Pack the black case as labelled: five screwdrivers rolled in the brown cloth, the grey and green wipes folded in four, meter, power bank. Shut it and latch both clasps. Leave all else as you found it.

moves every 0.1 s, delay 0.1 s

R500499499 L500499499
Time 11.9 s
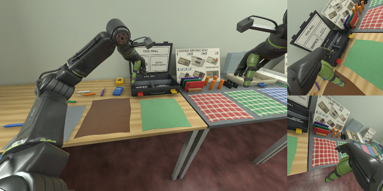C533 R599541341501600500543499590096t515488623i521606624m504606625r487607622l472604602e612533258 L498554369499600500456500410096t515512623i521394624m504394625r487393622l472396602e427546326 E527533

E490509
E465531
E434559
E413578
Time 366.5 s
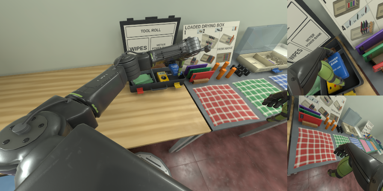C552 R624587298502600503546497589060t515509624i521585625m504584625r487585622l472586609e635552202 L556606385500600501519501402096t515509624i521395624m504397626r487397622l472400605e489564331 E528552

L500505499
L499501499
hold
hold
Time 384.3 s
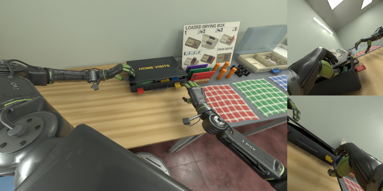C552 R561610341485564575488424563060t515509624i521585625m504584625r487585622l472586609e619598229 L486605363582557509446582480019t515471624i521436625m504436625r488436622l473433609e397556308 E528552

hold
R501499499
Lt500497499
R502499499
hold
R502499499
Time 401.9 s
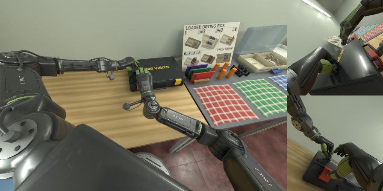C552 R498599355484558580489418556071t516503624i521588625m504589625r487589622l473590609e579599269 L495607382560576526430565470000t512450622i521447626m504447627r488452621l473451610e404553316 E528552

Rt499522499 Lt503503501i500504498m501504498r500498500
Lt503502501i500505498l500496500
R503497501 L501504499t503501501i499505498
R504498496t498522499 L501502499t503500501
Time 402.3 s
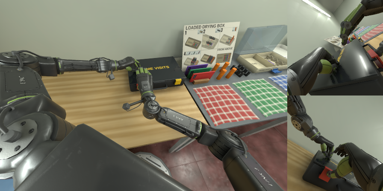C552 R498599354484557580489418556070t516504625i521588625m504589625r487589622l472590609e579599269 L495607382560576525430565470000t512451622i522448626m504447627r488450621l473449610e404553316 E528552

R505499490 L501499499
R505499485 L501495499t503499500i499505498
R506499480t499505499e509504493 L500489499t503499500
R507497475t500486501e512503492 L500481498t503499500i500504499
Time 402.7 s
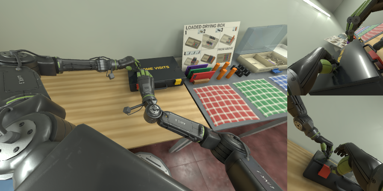C552 R500599349484557581489418555049t514524624i521588625m504589625r487589622l472590609e581601266 L496606381559577525429564470000t512452623i521449626m504448627r488450621l473447610e404552315 E528552

R506496480t501482501 L500484497t502503501i500501500m500502499
Rt501483500 L500492498r500499500
R500499498t501491500 Lt501504500i500501500
Rt500496500 Lm500501499
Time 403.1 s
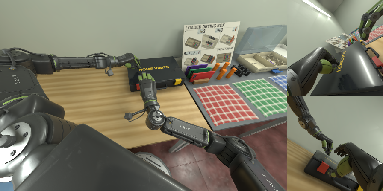C552 R502598343484556581489417555066t515507624i521588625m504589625r487589622l472590609e584602264 L495601382559577525429564470000t513453623i522448626m504448627r488450621l473447610e403550314 E528552

R500499499 Lt501503500
Lt501501500i500502499m500501499
R503498496t500498500i500503500m500503500r500503500l500503499 L499496498
R510496491498501500500 L495490496501500499500t501504501i501497501m500498500r500497500l500498500
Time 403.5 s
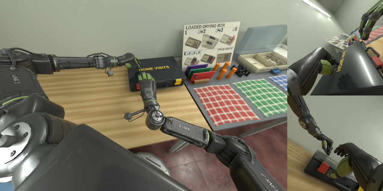C552 R502598343484556581489417555069t515505625i521589625m504589625r487589622l472590609e584602264 L495601381559577525429564470000t513454622i522449626m504448626r488449621l473447610e403550314 E528552

R516493486497502500500t500496500i500504500m500504500r500504500l500505498 L491485495t501510501i501492501m499493500r500493500l500495500
R518492483497502499500 L489483495501500499500t500518501i502484502m499488500r500489500l500491500
R518492483497502499500t500495500i500504500m500504500r500504500l500504498e516495495 L489482495t500511501i500491500m500493500r500493500
R519493485496502500500t500497500e516493496 L488483494500500499500t500514501i500486500m501488500r500490500l500488500
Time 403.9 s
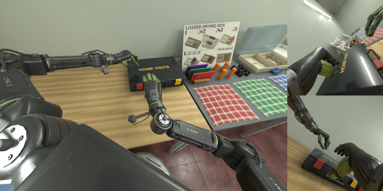C552 R509596337487560579490420559077t515501625i521593625m504593625r487593622l473594608e589602261 L491595380560576526430565471010t513466623i523443628m503440626r488441621l473440610e399550311 E528552

R520493486496502500500t500496500i500504500m500504500r500504500l499504498e516494494 L486484493500500498500t501505501i499492499m501495500r500494500l500493500
R522493487496502499500e517494493 L484485492t501511500i499487498m500489499r500489500l501491500
R524493488496502499500t500497500i499503500m500503500r500503500l499505498e518493492 L484486491501500499500t501504500i499495499m500496500r500494500l500494499
R526494490497502500500e519493490 L484489491t501510500i499490499m500490500r500489500l500488500
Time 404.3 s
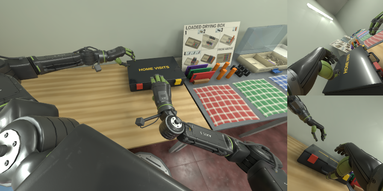C552 R518594331490565576491424564086t515496625i522597625m504597625r487597622l473594607e597599258 L485589377562574526432567471032t514477624i522430626m504430626r488431621l473430610e394551304 E528552

R528494491497502500500t500498500i500502500m500503500r500503500l500505498e520491489 L484490491t501505500i500495500m500495500r500494500l499493500
R530494493496502500500e521489488 L483491490500500499500t501510500i499490499m500489499r500489500l500489500
R531494494496502500500t500498500i500502500m500503500r500503500l500503499e521488487 L481491490t500505500i500495499m500495499r500495500l500495500e490507481
R531495494496502499500e521487486 L480491489501499499500t500511501i499490500m500490500r500489500l500492500
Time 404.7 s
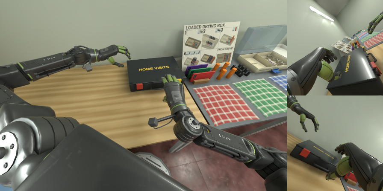C552 R530591328492569572493427568091t515494624i521600625m504600625r487600622l473599605e607595253 L477585374562573527433568471050t515485624i521421625m504420625r487420621l473418610e389555296 E528552

R531495494497503499500t500498500i500502500m500502500r500502500l500503499e521486485 L480492488t500506500i500494500m500495500r500494500
R531495494497503500500 L480491489t500511500i500490500m500490500r500489500l500493498
R531494494496502500500t500498499i500502500m501502500r501502500l500502499 L480492489500500499500t500506500i500495500m500494500r500495500l500495498
R531494494496502500500 L481492489t500510500i500490500m500490500r500490500l500490496
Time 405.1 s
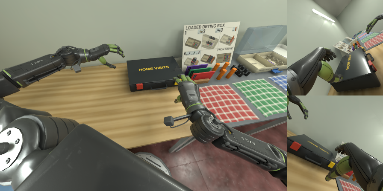C552 R544590326495573569495431572095t515492624i521602625m504602625r487603622l473601604e616589246 L468582369563573528434569471069t515495624i521411625m504411625r487410621l473411609e386558287 E528552

R532495494496502500500t500497499i500502499m500503500r500503500 L481492489500499499500t500506500i500494500r500494500l500495498
R531495495497502500500l500502499 L481492489t500509500i500494501m500490500r500491500l500492497
R529495495497502500500i500502499m500502500r500502500e516482481 L482493489501500499500t500507500i500494500r500493500l499494497
R526496495497502500500t501499500 L484494491501500499500t500507499i500492499m501493500r500493500l499493497
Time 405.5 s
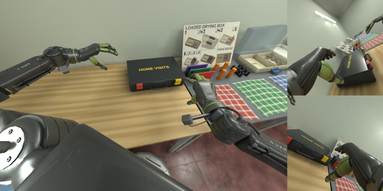C552 R557588324497576565497435576096t515489623i521601626m504605625r487606622l472603603e624583236 L459579365563572529435570470090t515506625i521402626m503401625r487401622l473402605e383560279 E528552

R521496496497502500500m500501500r500501500 L487494493t501505499i500493498m501494500r500494500l499495498
R515497497m500501500 L491496495l500498499
R510498498 L495497497m500498500
hold
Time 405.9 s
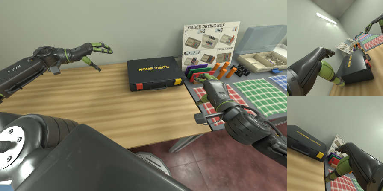C552 R565587323498579562499438579096t515488623i521601626m504606625r487607622l472604602e629577230 L454577362564571530436571471096t515512623i521394624m504394626r487393622l472396602e382561274 E528552

L500499499
hold
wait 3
R502500500 L502499500
hold
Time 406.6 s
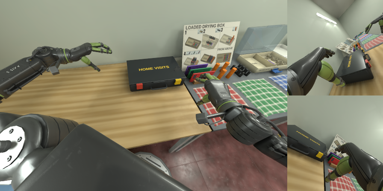C552 R566587323499578562499438578096t515488623i521601626m504606625r487607622l472604602e630577229 L453577362564571530436571471096t516512623i521394624m504394626r487393622l472396602e382561273 E528552

hold
L501499500
hold
hold
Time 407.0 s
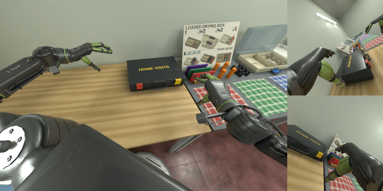C552 R566587323499578562498438578096t515488623i521601626m504606625r487607622l472604602e630577229 L454577362564571530435571471096t516512623i521394624m504394626r487393622l472396602e382561274 E528552

hold
hold
hold
hold
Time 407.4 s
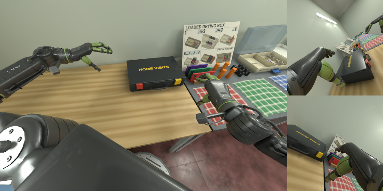C552 R566587323499578562499438578096t515488623i521601626m504606625r487607622l472604602e630577229 L454577362564571530435571471096t516512623i521394624m504394626r487393622l472396602e382561274 E528552

done
